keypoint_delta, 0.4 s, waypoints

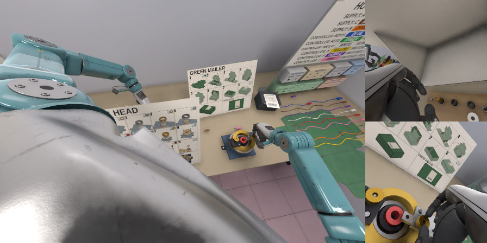R 367 573 260, 1 100 0, 10 0 100, 10, tips 15 30 107, 18 64 108, 7 44 68. L -201 568 415, 0 100 0, -75 0 66, 11, tips 17 -28 107, 18 -66 107, 6 -44 74. Base. Head 39 58. Camera 674, 0 85 53, 100 0 0

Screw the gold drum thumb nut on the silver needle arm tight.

R501500501507501511489501490t503504498i501496498m500500505 L500500500497500504503500498t500500500i500500500m499500500 B500500500
